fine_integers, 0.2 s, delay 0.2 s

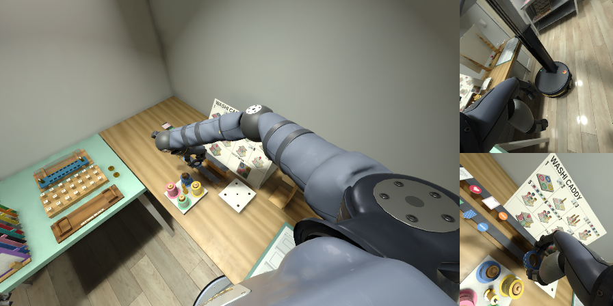R 597 -170 169, -13 2 -99, 36 -93 -7, 37, tips 15 21 124, 24 73 126, 7 73 125, -10 43 56, -22 42 51. L 414 490 154, 0 0 -100, 67 74 0, 53, tips 15 -13 125, 24 -81 126, 6 -81 125, -10 -40 66, -22 -39 60. Base. Head -32 50. Camera 116 -41 798, 54 -34 -77, -53 -85 0
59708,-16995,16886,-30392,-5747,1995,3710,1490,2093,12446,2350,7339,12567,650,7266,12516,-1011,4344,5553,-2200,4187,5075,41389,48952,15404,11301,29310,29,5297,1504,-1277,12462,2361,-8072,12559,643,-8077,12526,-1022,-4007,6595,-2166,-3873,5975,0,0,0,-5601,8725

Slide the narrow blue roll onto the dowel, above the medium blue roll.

62101,-11147,13166,-30355,-7206,1783,2262,1610,3151,12250,2269,6635,12458,647,6675,12327,-1024,4373,5532,-2147,4145,5116,41370,48929,15358,11303,29312,16,5280,1518,-1265,12460,2405,-8099,12559,640,-8083,12521,-1026,-3997,6592,-2157,-3904,5908,-1,-1,0,-5594,8726
